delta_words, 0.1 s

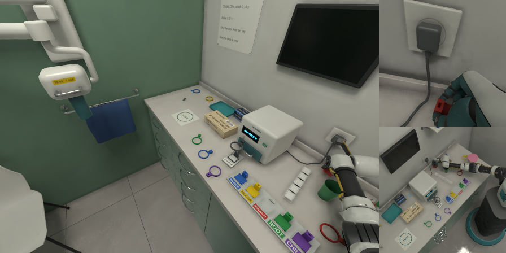R 674 617 448, -15 90 41, 94 0 34, 9, tips 15 30 124, 15 64 126, 7 44 64, -10 41 57, -22 41 52. Base. Camera 669, 0 64 77, 100 0 0

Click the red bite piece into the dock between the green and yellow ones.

R left 4 up 9 near 2 tipnear 1 cw 1 tipleft 1 close 9t501511497i502489497m500500500r500501499l500501499 B500500500
